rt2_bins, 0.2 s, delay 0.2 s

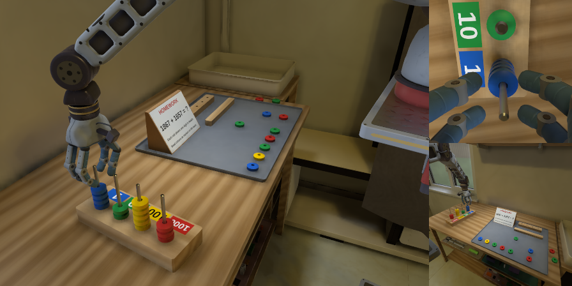R 766 422 134, 0 0 -100, -2 100 0, 32, tips 18 -24 146, 18 24 146, -18 24 146, -18 -23 146. Base. Camera 178 822 587, 48 -73 -49, -83 -55 1

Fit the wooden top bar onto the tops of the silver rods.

0 126 93 141 128 128 118 166 128 128 128 128 127 128 128 127 128 128 128 128 128 128 128
